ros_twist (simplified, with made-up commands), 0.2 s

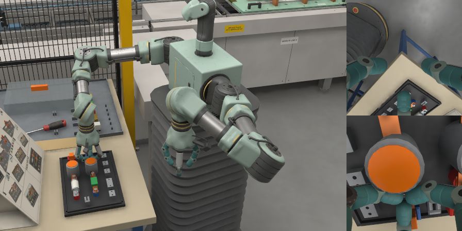R 477 -77 904, 0 0 -100, 65 -76 0, 5, tips 0 -10 132, 9 5 132, -10 5 132. L 300 371 1159, 0 0 -100, 50 87 0, 47, tips 0 32 146, 27 -16 146, -27 -16 147. Base. Camera 777 1275 2027, -37 -75 -56, -90 43 3

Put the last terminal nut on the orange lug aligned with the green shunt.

right_twist: {linear: {x: 0.000, y: 0.000, z: 0.000}, angular: {x: 0.00, y: 0.00, z: 0.00}}
right_gripper: {position: 0.009}
right_thumb: {thumb_x: 0.000, thumb_y: -0.005, thumb_z: 0.000}
right_index: {index_x: 0.005, index_y: 0.003, index_z: -0.001}
right_middle: {middle_x: 0.000, middle_y: 0.000, middle_z: 0.000}
left_twist: {linear: {x: 0.000, y: 0.000, z: 0.000}, angular: {x: 0.00, y: 0.00, z: 0.00}}
left_gripper: {position: 0.047}
left_thumb: {thumb_x: 0.000, thumb_y: 0.000, thumb_z: 0.000}
left_index: {index_x: 0.000, index_y: 0.000, index_z: 0.000}
left_middle: {middle_x: 0.000, middle_y: 0.000, middle_z: 0.000}
cmd_vel: {linear: {x: 0.000, y: 0.000}, angular: {z: 0.00}}
